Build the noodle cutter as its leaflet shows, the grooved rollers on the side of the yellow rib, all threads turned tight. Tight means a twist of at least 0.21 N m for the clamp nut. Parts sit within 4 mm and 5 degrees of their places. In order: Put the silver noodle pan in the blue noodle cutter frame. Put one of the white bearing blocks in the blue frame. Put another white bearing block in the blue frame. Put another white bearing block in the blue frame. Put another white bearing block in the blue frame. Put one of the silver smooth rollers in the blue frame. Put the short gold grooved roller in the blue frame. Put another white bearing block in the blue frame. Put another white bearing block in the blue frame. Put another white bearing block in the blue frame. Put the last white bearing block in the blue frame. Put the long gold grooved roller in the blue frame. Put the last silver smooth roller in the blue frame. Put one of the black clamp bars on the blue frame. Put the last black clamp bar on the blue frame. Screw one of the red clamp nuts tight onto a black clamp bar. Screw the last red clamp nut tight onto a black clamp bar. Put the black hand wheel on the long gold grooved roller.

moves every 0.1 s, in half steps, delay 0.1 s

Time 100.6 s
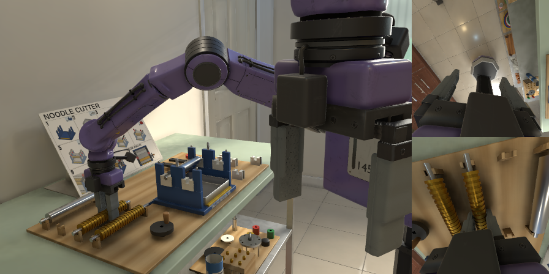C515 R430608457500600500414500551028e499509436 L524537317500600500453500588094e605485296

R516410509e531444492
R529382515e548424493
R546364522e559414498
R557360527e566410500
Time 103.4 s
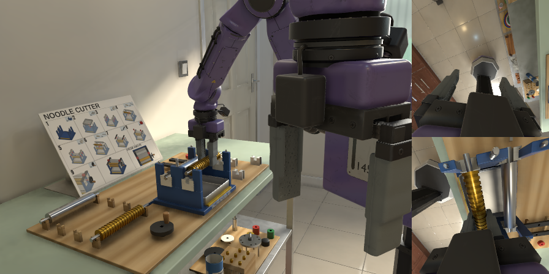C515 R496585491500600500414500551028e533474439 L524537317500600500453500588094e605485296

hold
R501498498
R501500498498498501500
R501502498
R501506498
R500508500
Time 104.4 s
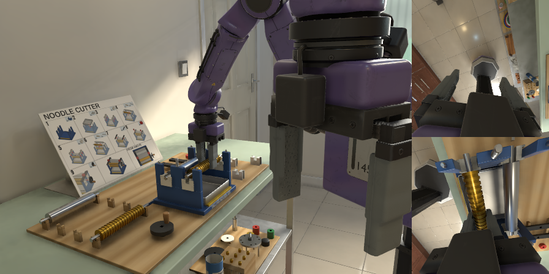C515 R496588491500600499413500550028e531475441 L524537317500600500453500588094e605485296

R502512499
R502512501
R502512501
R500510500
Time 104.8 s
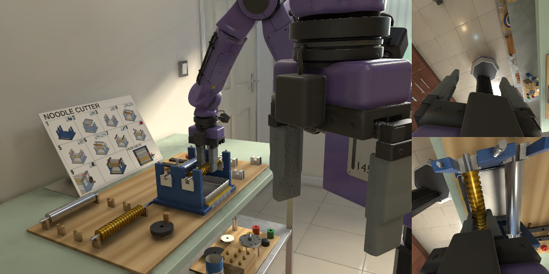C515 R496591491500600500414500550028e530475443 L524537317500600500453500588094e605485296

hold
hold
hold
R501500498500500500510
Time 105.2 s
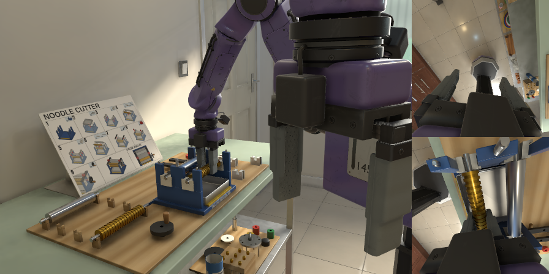C515 R496592491500600500414500550028e529476443 L524537317500600500453500588094e605485296

hold
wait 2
R500498500
R501478502500502500500
R504452509500508500500
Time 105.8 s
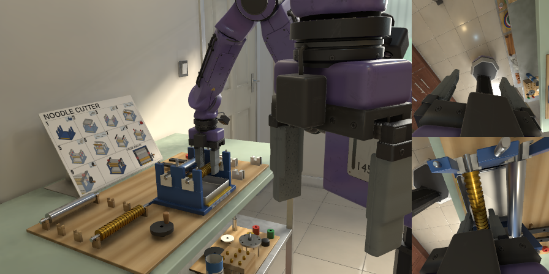C515 R496592490500600500414500550038e529475443 L524537317500600500453500588094e605485296

R508420523500524500500e534488468
R514396539500540500500e535490464
R519384556498556499500e532492470
R526382570498566499500e521496483
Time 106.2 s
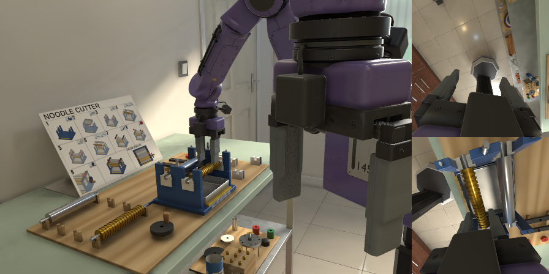C515 R498579494500600500421500561038e535474438 L524537317500600500453500588094e605485296

R530396590498574499500e505498506
R536416606500578500500e487500530
R542448622501578498500e469504558
R545478632501578498500e456508579
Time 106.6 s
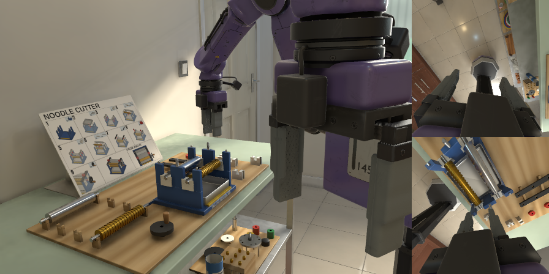C515 R502563508499600499450500587038e535473441 L524537317500600500453500588094e605486296

R546512636501576498500e447516597
R547540634501576498500e444526607
R545566625501574498500e445536611
R541582618501574498500e448546614
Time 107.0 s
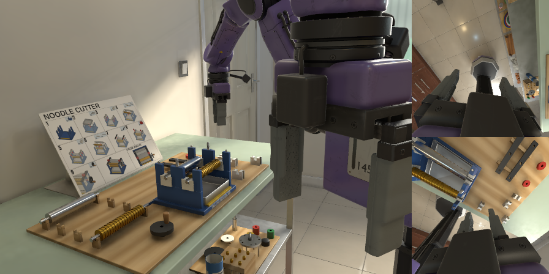C515 R509565528499600499489501599038e527476457 L524537317500600500453500588094e605485296

R539592611502574499500e455554614
R537598609502572499500e461560614
R537600602502568499500e468566610
R532600590502560501500e475568601
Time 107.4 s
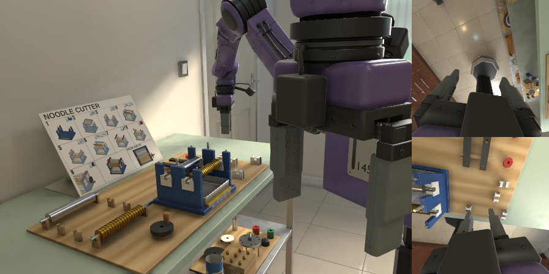C515 R515579546500600499528501596038e520485475 L524537317500600500453500588094e605486296

R525590565502544501500
R516574540502528501500
R507550519
hold
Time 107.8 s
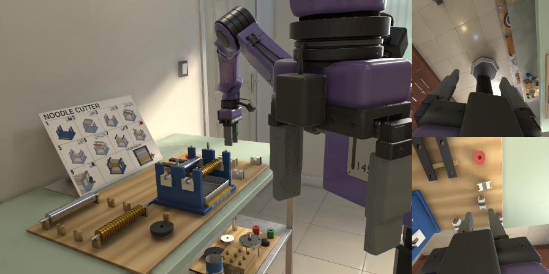C515 R519592556500600499550501587038e518493486 L524537317500600500453500588094e605486296

hold
hold
hold
hold
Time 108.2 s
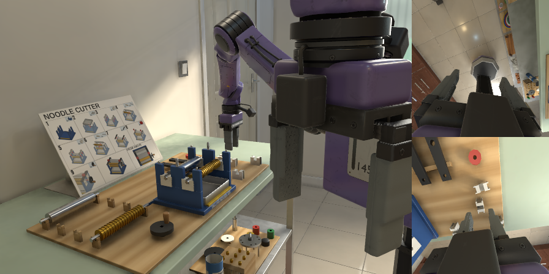C515 R519594556500600499551501586038e518494486 L524537317500600500453500588094e605486296

R501520498502500501494
R501540498
R502556499
R502562501501500498500
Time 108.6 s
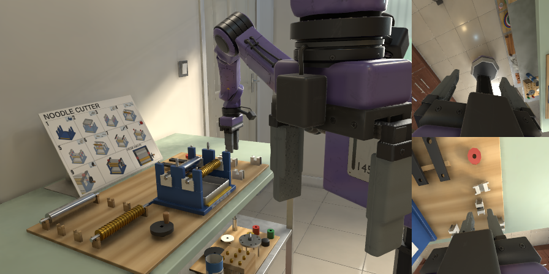C515 R519598556500600500551500586032e518494487 L524537317500600500453500588094e605486296

R502560501
R500552500
R500536500
hold
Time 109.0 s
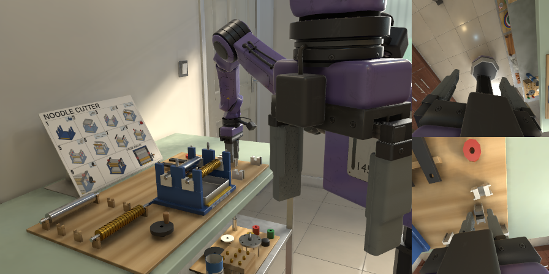C515 R519608556501600500551500586032e517499491 L524537317500600500453500588094e605486296

hold
hold
hold
R500500500500500500468
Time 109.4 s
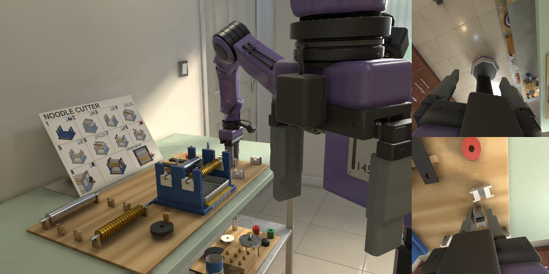C515 R519608556500600500551500586032e517500492 L524537317500600500453500588094e605486296

hold
hold
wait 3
R501496498
R497478495
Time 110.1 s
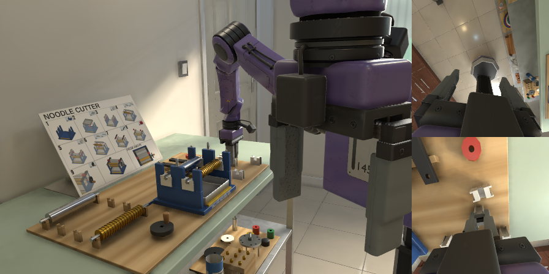C515 R519608556500600500551500586019e517500492 L524537317500600500453500588094e605486296

R493456490
R479436471
R465424448
R451422425e489450407
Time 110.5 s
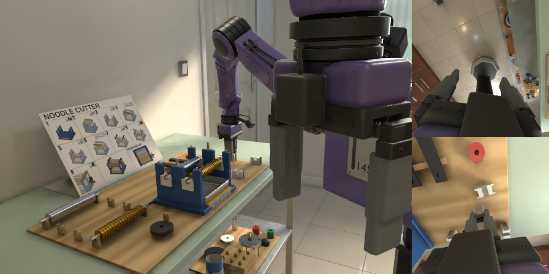C515 R517600553500600501551499586019e517494486 L524537317500600500453500588094e605486296

R441422410e489452395
R435426402e492456390
R431428399e500460390
R431428399e507464390
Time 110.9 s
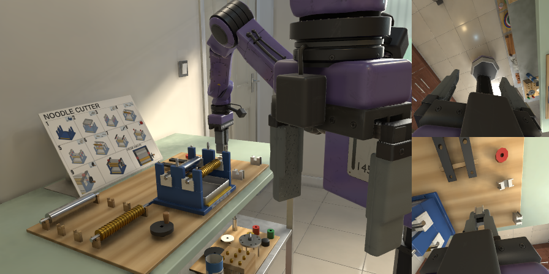C515 R507588539500600501551499586019e516487469 L524537317500600500453500588094e605485296

R433428400498498501500e513468391
R433428400
R435430402
R442446413
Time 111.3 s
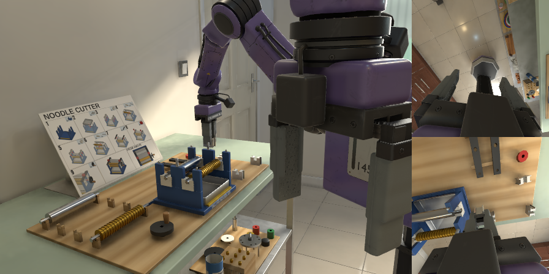C515 R497578525500600501551500586019e517483456 L524537317500600500453500588094e605485296

R452466430
R470492454
R484510477
R494516492
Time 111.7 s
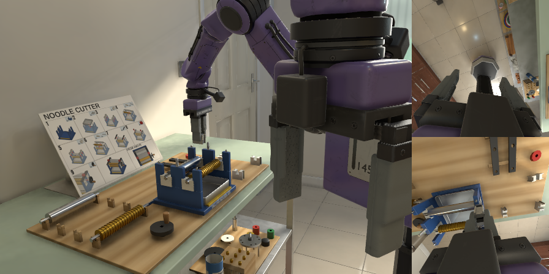C515 R490574515500600500550500586019e519482445 L524537317500600500453500588094e605485296

R497514497
hold
hold
hold
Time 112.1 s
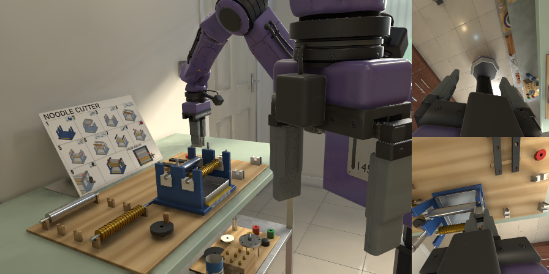C515 R490575514500600500550500586019e519482445 L524537317500600500453500588094e605485296

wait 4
R502500501
R502500499502502501500
R502504499
R502508499
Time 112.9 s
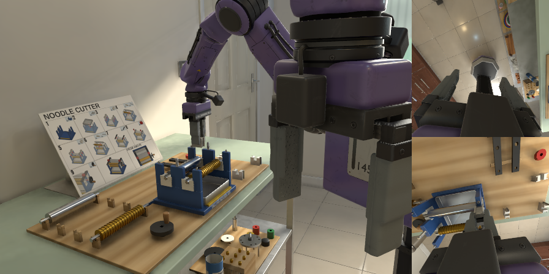C515 R490576514500600500551500586019e519482445 L524537317500600500453500588094e605485296

R500512500
R500512500e492506500
R500514500e492508500
R500514500e492506500
